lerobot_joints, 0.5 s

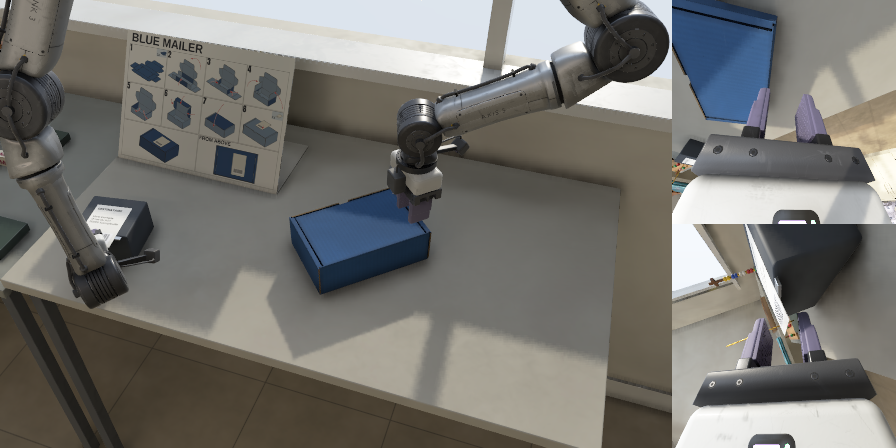R joints 18 30 -92 46 68 -91 -82, 86 -405 860, -85 -40 -34, 31 14 -94, 34. L joints 18 49 -102 117 11 -67 26, 108 208 963, 0 0 -100, 92 39 0, 34. Torso joints 693. Base. Camera 1008 74 1778, -73 0 -69, 1 100 -2
{"right_j1.pos": 17.9, "right_j2.pos": 30.2, "right_j3.pos": -92.5, "right_j4.pos": 46.3, "right_j5.pos": 68.1, "right_j6.pos": -91.2, "right_j7.pos": -81.7, "right_grip.pos": 36, "left_j1.pos": 18.5, "left_j2.pos": 48.6, "left_j3.pos": -101.6, "left_j4.pos": 116.9, "left_j5.pos": 10.6, "left_j6.pos": -67.0, "left_j7.pos": 26.3, "left_grip.pos": 36, "t1.pos": 693.3, "forward.pos": 0.0, "left.pos": 0.0, "turn_left.pos": 0.0}

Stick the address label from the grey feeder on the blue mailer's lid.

{"right_j1.pos": 18.0, "right_j2.pos": 30.2, "right_j3.pos": -92.4, "right_j4.pos": 46.2, "right_j5.pos": 68.1, "right_j6.pos": -91.3, "right_j7.pos": -81.8, "right_grip.pos": 0, "left_j1.pos": 18.5, "left_j2.pos": 48.6, "left_j3.pos": -101.6, "left_j4.pos": 116.9, "left_j5.pos": 10.6, "left_j6.pos": -67.0, "left_j7.pos": 26.3, "left_grip.pos": 36, "t1.pos": 693.3, "forward.pos": 0.0, "left.pos": 0.1, "turn_left.pos": 0.0}
